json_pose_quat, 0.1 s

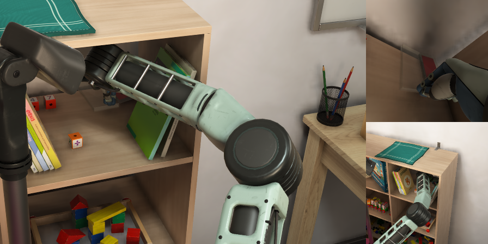R 399 738 950, 9 17 -98, 45 87 20, 0, tips 13 37 104, 20 37 104, 5 37 104, -9 36 47, -19 35 43. Camera 15 -471 1661, 37 77 -52, 92 -40 7
{"arm": {"position": [0.399, 0.738, 0.950], "rotation": [0.025, 0.233, 0.967, 0.097], "gripper": 0.000, "thumb": [0.013, 0.037, 0.104], "index": [0.020, 0.037, 0.104], "middle": [0.005, 0.037, 0.104], "ring": [-0.009, 0.036, 0.047], "little": [-0.019, 0.035, 0.043]}}

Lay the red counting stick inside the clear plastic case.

{"arm": {"position": [0.401, 0.724, 0.950], "rotation": [0.021, 0.234, 0.968, 0.084], "thumb": [0.015, 0.059, 0.093], "index": [0.016, 0.029, 0.100], "middle": [0.003, 0.027, 0.098], "little": [-0.018, 0.035, 0.043]}}
